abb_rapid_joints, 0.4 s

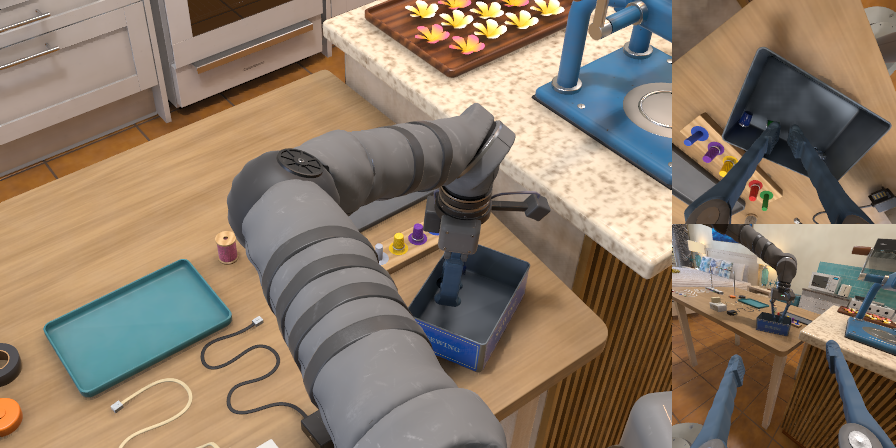R joints -25 34 21 124 -90 69 -106, 400 -249 146, 53 83 -18, 82 -45 34, 124. L joints 90 22 -113 75 -109 82 -76, 609 135 32, 2 4 -100, -96 27 0, 13. Camera -194 350 935, 72 -6 -69, -10 -99 -2
T_ROB_R: MoveAbsJ [-25.2,33.9,21.4,123.7,-90.3,69.1,-106.2], vmax, fine, tool0;
T_ROB_R: g_MoveTo 124.0;
T_ROB_L: MoveAbsJ [90.2,21.5,-113.5,75.0,-109.1,81.5,-76.2], vmax, fine, tool0;
T_ROB_L: g_MoveTo 12.6;

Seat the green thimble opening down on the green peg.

T_ROB_R: MoveAbsJ [-25.2,34.0,21.3,123.7,-90.3,69.1,-106.2], vmax, fine, tool0;
T_ROB_L: MoveAbsJ [89.9,20.5,-113.4,75.1,-109.5,81.4,-74.9], vmax, fine, tool0;
T_ROB_L: g_MoveTo 15.6;
